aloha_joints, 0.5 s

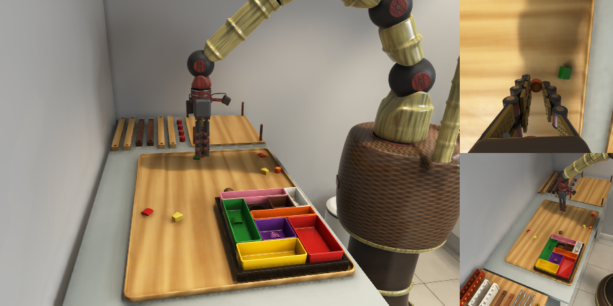R joints -9 28 29 77 0 46 -10, 670 100 924, -1 0 -100, 33 -94 0, 18. Torso joints 247. Base. Camera 423 1163 1379, 13 -91 -39, -99 -15 3
[-0.155, 0.487, 0.511, 1.338, -0.001, 0.805, -0.179, 0.14, 0.247, 0.000, 0.000, 0.000]

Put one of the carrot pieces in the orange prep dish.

[-0.347, 0.328, 0.537, 1.481, 0.000, 0.798, 0.011, 0.13, 0.247, 0.000, 0.000, 0.000]
